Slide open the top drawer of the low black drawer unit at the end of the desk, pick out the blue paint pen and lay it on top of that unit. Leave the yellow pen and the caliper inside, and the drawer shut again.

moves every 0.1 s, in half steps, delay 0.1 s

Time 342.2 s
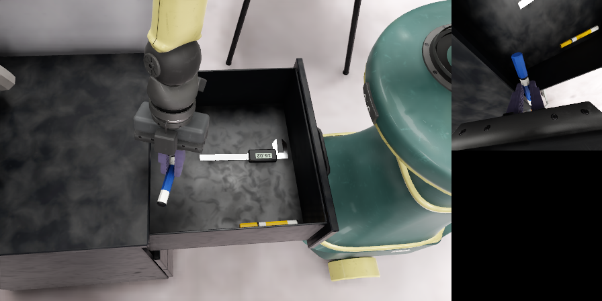C565 R480648309493594467598500480013e512520340

R401480516
R397498516
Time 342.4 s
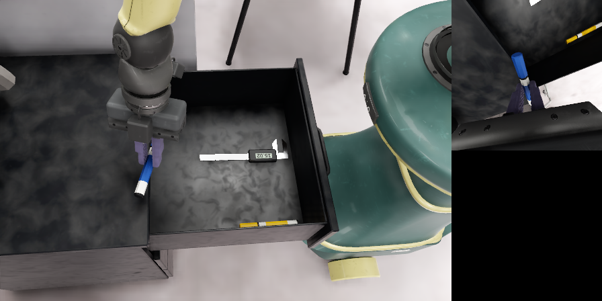C565 R470644310494594467598499480013e510521335

R401506514500500502500
R417516511
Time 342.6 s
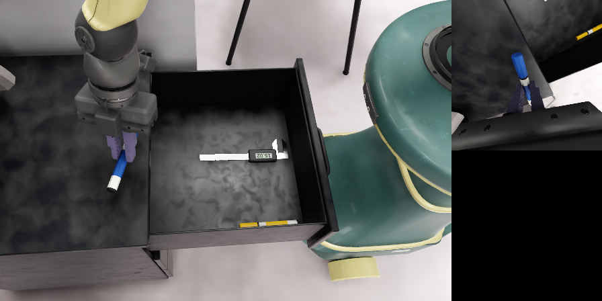C565 R458645312494594467598499480013e507527332

R437524508
R464534506
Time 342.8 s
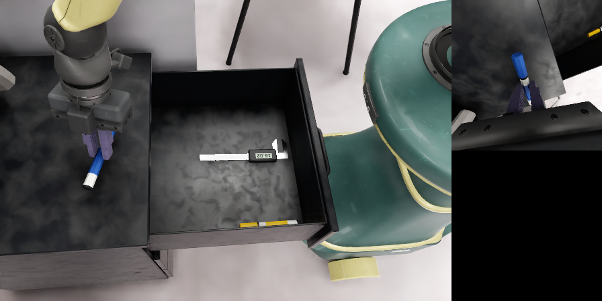C565 R450647313494594467598500480013e504533331

R488538501
R498534500
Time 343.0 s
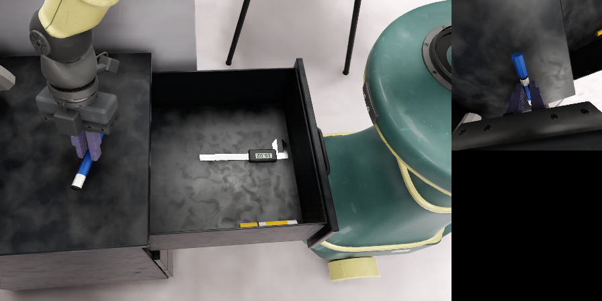C565 R447649313494594467598500480013e503536331

R500522500
R502510500
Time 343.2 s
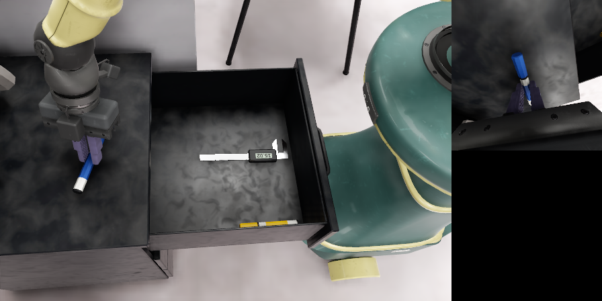C565 R447653313493594467598500480013e502539332

hold
hold
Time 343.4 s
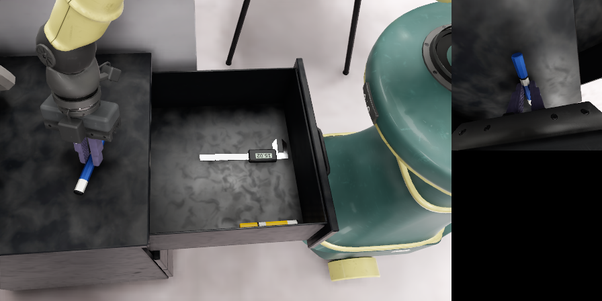C565 R447654313493594467598500480013e502539332

R500506500
R500508500498500500522
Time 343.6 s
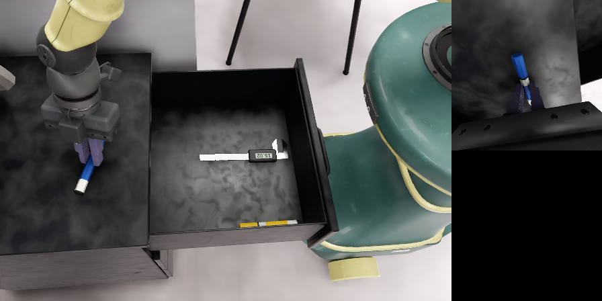C565 R447654313493594467598500480013e502540332

hold
hold
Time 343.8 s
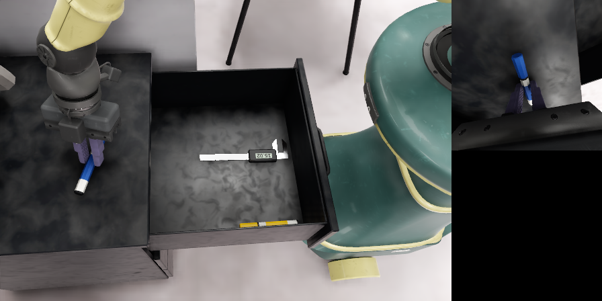C565 R446655314493594467598500480035e502540332

hold
R504498500
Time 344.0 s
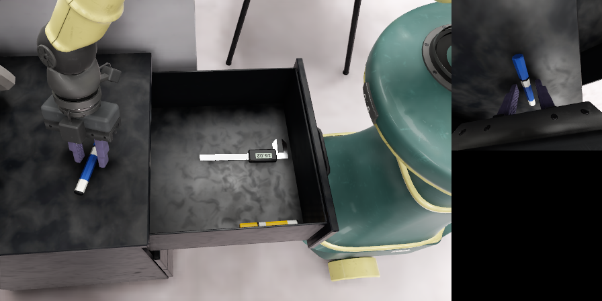C565 R446655313493594466598500480035e502540332

R508480500
R516458499502498500500
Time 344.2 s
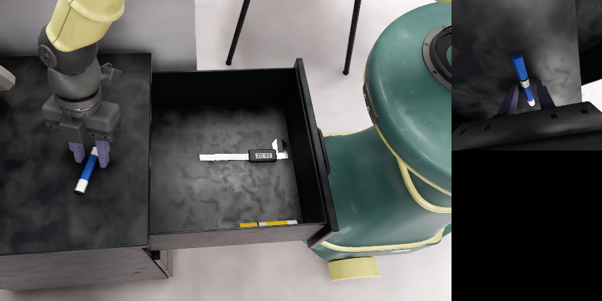C565 R447654313493594466598500480035e502539332

R540446496504490498500
R565450492506482496500
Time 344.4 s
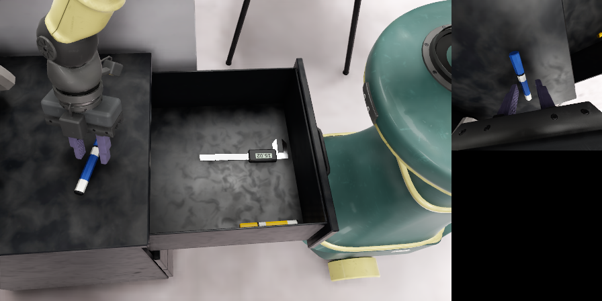C565 R449649313494594467598500482035e503536332

R579472487510474495500
R585496483512468495500
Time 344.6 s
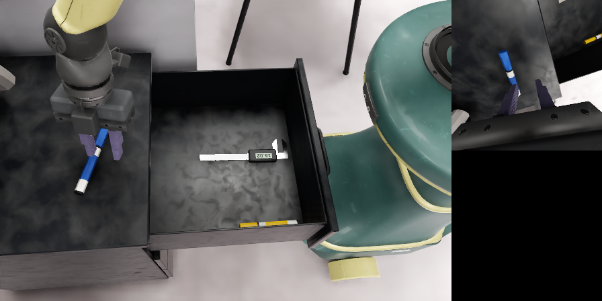C565 R460644312499596471600499492035e508526329

R587508485512466493500
R583506487512466493500
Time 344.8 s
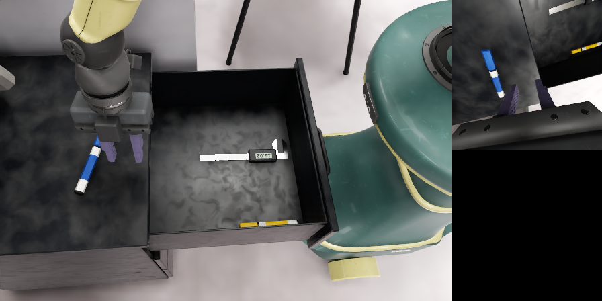C565 R469645310504597475600497505035e510523326

R583506487512464493500
R581506487512466495500
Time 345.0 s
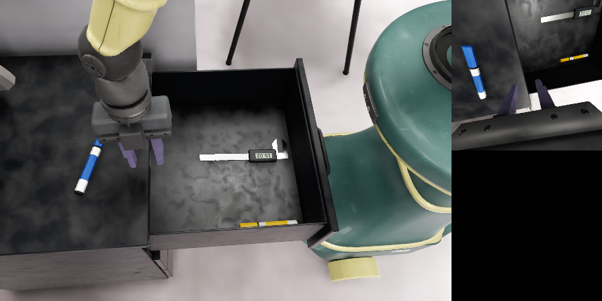C565 R476646309508597479599495515035e511521324

R579506489512466495500
R577504488512466493500
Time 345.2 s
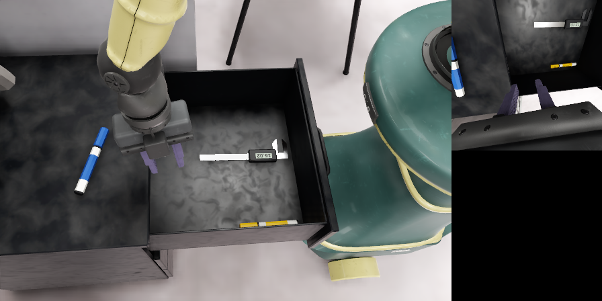C565 R485647308512598485596492527035e512519320

R575506486512466493500
R573506488512466493500
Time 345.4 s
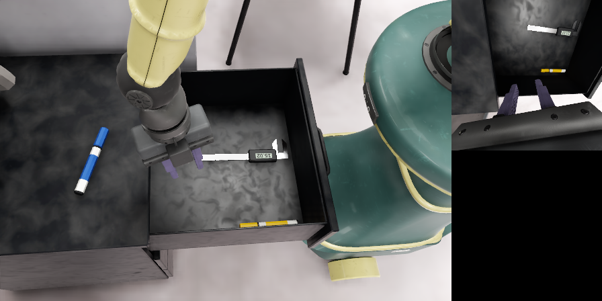C565 R493647307516598491591489539035e514518316

R573504490514466495500
R573504488514466495500
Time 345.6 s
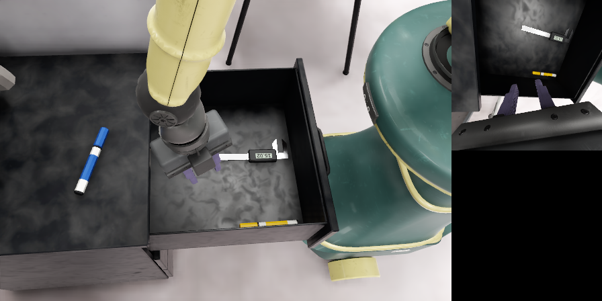C565 R503648305519598500583483553035e518516307

R571504488512466495500
R571504488512466493500
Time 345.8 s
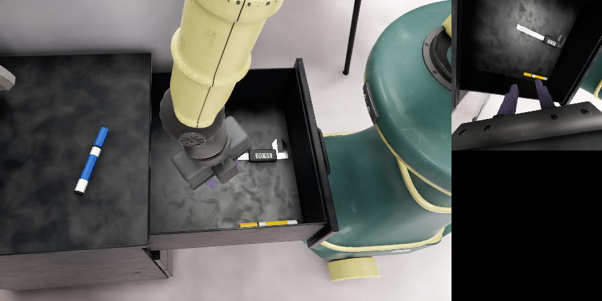C565 R509648304520598506578480560035e519516303

R571504490512466493500
R571506488512466495500
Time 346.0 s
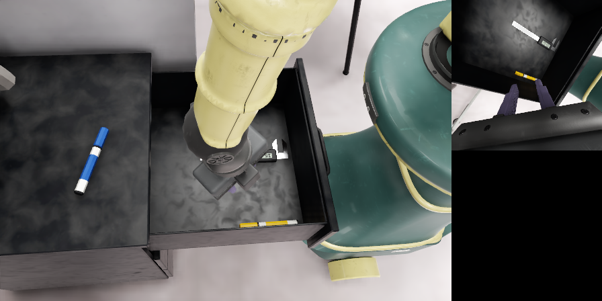C565 R517649303521597513568475569035e522516296

R571504490512466495500
R571504488512468495500
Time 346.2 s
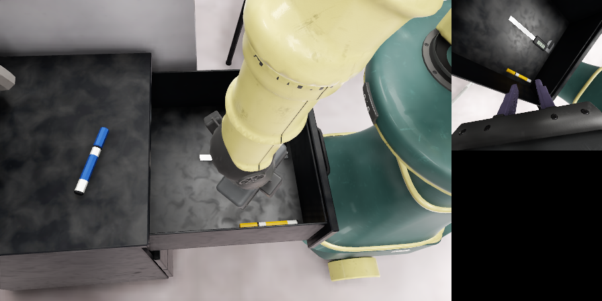C565 R525650302521596520559471576035e526516289

R573504488514466495500
R571504488514466495500
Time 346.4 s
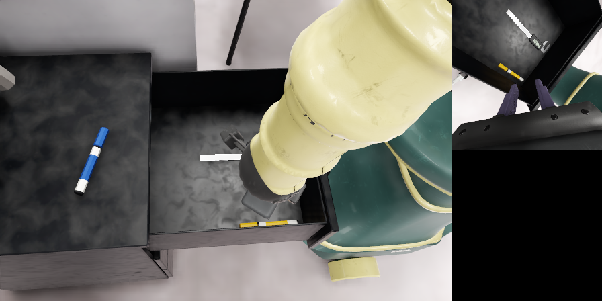C565 R535650301519594530545465582035e534518276

R573504488512466493500
R573504488512466493500
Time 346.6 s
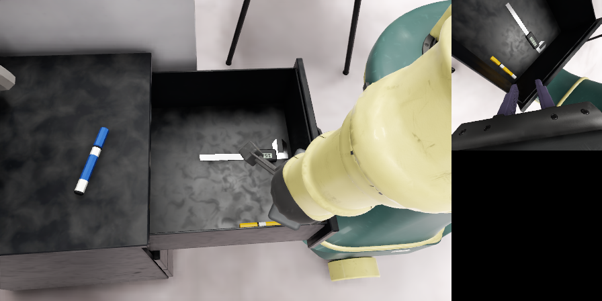C565 R543651300517592536533460585035e542520268

R575504486512466495500
R579504485512466495500
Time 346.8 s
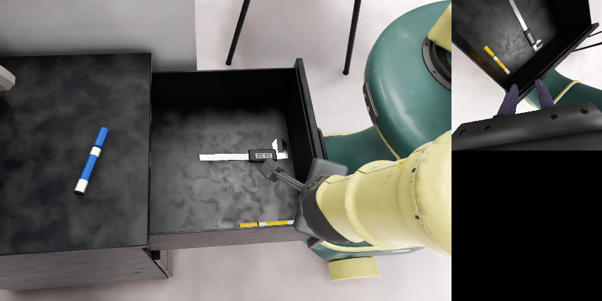C565 R551651298514589543521455587035e551522259

R579508485512468495500
R577514486512468497500
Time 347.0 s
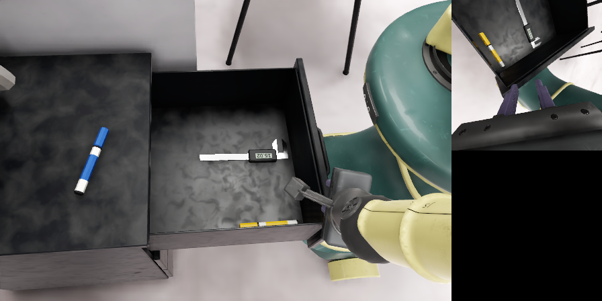C565 R559652297509587549509451587035e562524252

R563534492510468505500
R544556495507470512500
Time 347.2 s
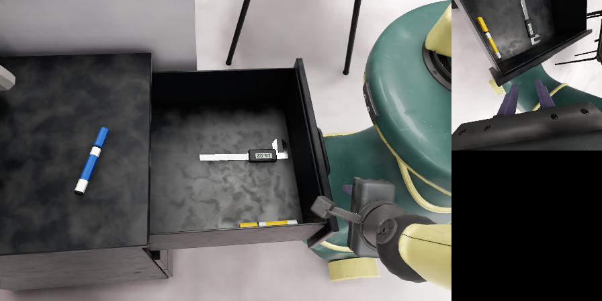C565 R565654296505585552501448585035e568526249

R522566497503476516500
R504562502499484518500
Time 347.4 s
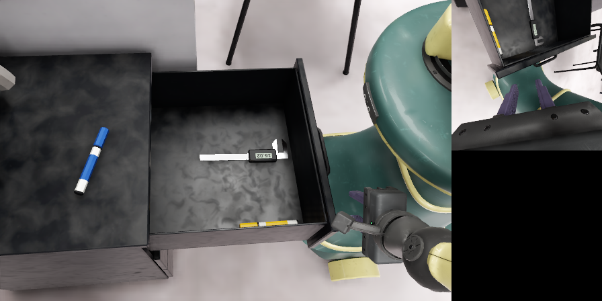C565 R569661296494584554495446584035e581535242

R498550504499490514500
R498534500499494510500
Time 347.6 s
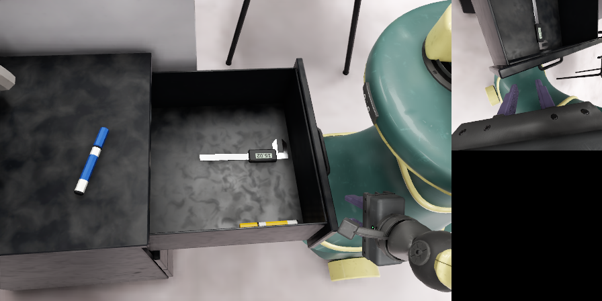C565 R569667296486583553494446584035e590544238

R498516500
hold
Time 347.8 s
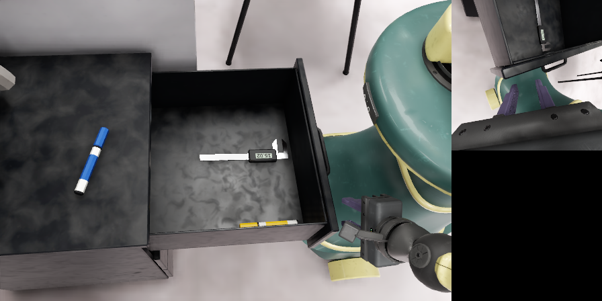C565 R569670296482583553494445584035e595550236

hold
hold
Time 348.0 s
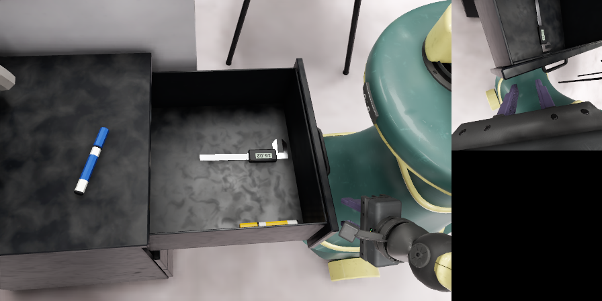C565 R569671296482583553494446584035e595551236

R484500499
R468500498
R458500498500498500500
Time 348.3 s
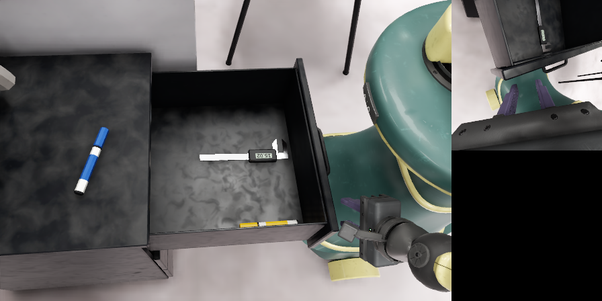C565 R567671296482583553494446584035e592551236

R450498497500498502500
R430498498500496506500
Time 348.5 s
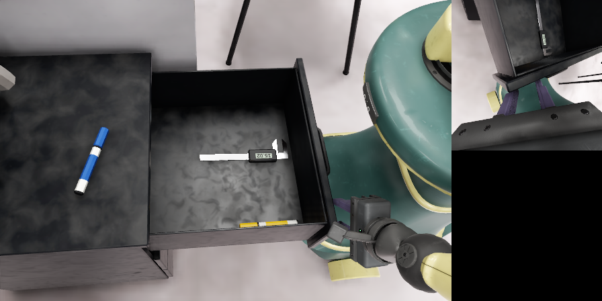C565 R562671296482583553493446584035e589551236

R408500495499494510500
R396500494499492514500
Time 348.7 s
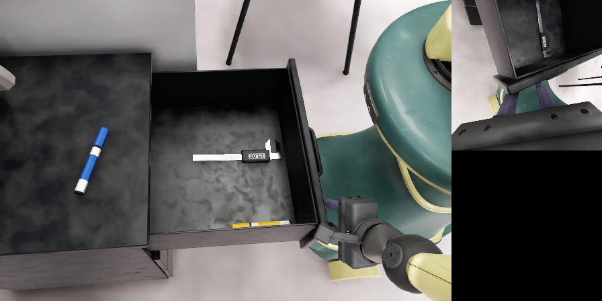C565 R554671295479583552494446584035e585552236

R390500494499492514500
R388498493499492514500
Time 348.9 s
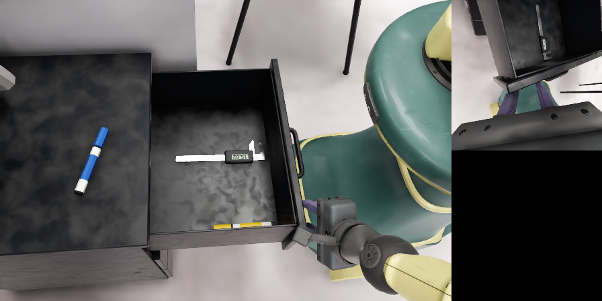C565 R546671294475582551494446584035e584553236

R390498494499492514500
R390498494499492514500
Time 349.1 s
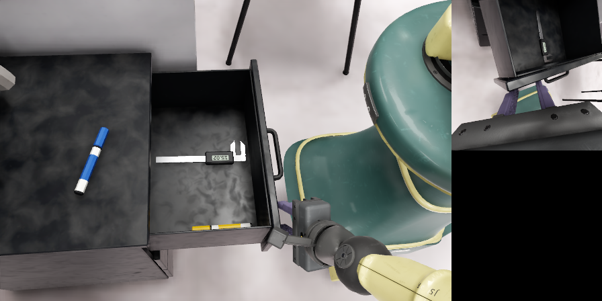C565 R531671293468580550494445584036e578557236

R390498494499492512500
R390498494497492512500
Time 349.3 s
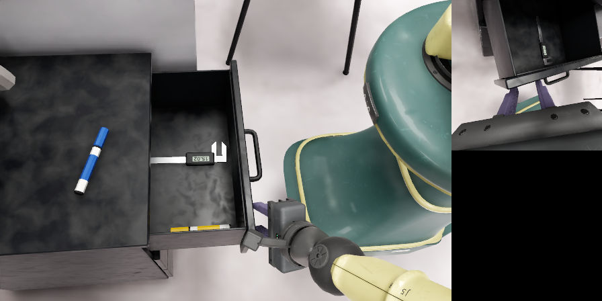C565 R519671293463579549494445584036e572560237

R390498494497492514500
R394498492499492514500
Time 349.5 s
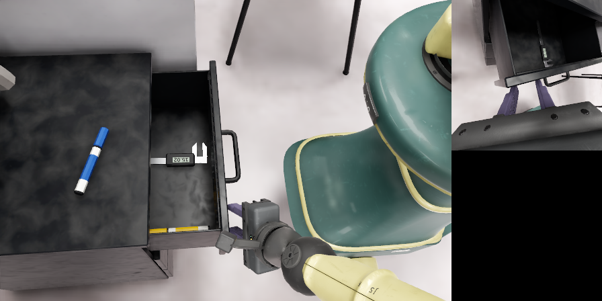C565 R507671292459578547494446584035e567562238

R394498492499492514500
R406498493499492512500
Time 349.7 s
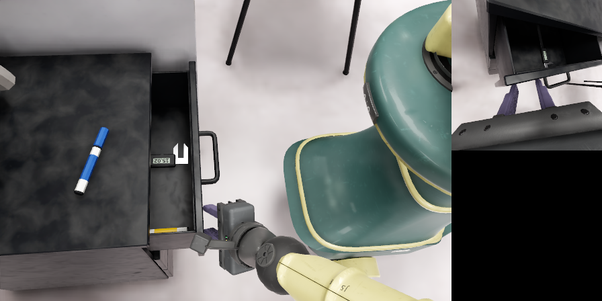C565 R495671291454576546494446584035e563566239

R422498493499494510500
R442498495500496506500
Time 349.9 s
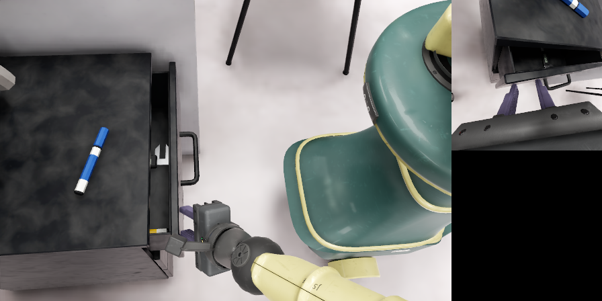C565 R487671290450574545494446584035e561567240

R458498498500498504500
R470500498
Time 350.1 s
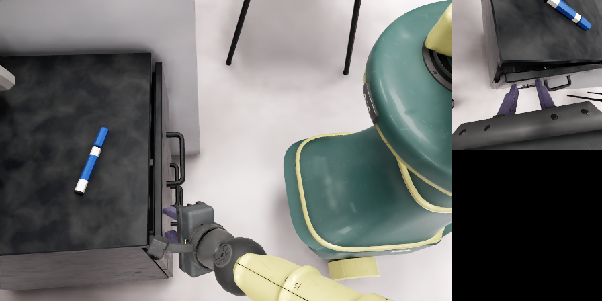C565 R481671290448573544494445584035e558569241

R478500499
R488500499
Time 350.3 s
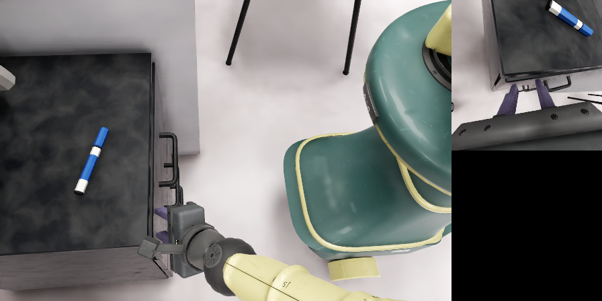C565 R477670289447573544494445584035e555570242

hold
hold
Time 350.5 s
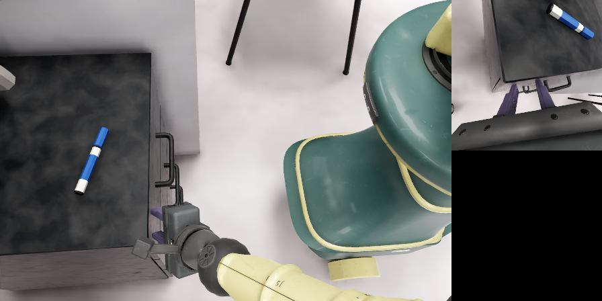C565 R476670289447573544494445584035e555569242

R512488501498500502540
R530476502498500502540
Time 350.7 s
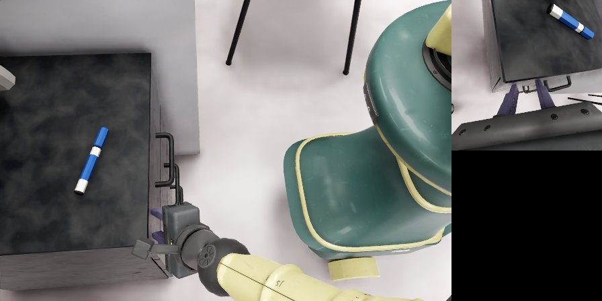C565 R476670289447573544494445584035e555569242

R554462503500500500530
R566452504
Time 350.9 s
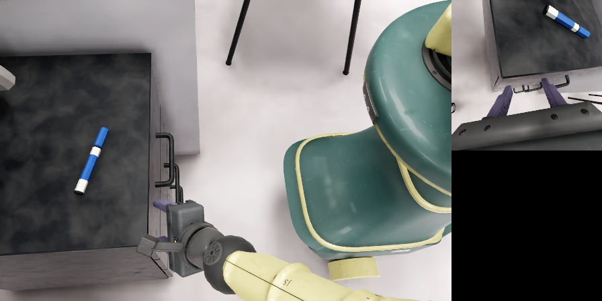C565 R480667290447573543494446584079e560565240

R566452504
R556460505
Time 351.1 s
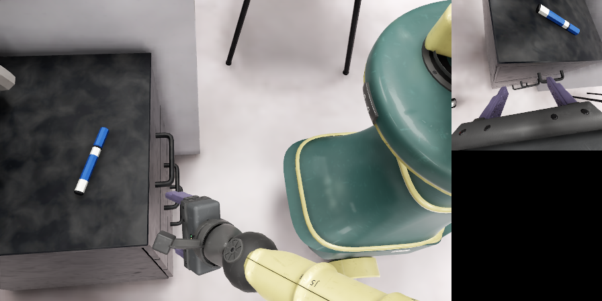C565 R488661290447573543494446584079e566559239

R540470504
R526480502
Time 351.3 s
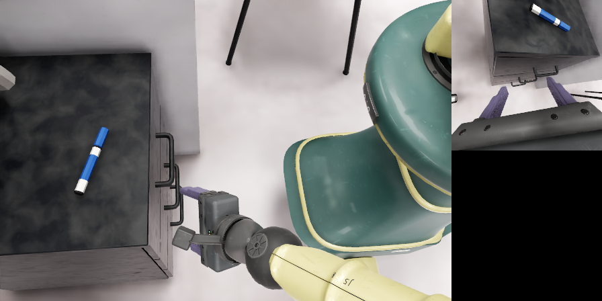C565 R492658291447573543494446584079e569557238

R512490501
hold
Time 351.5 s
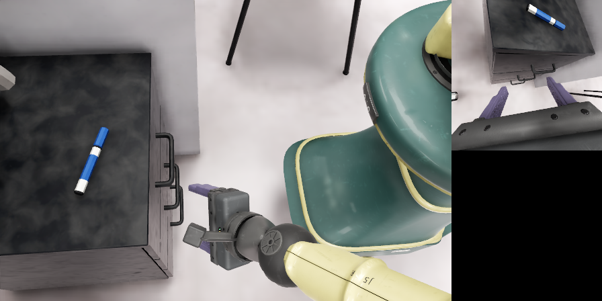C565 R495656291447573543494446584079e571555238

hold
hold
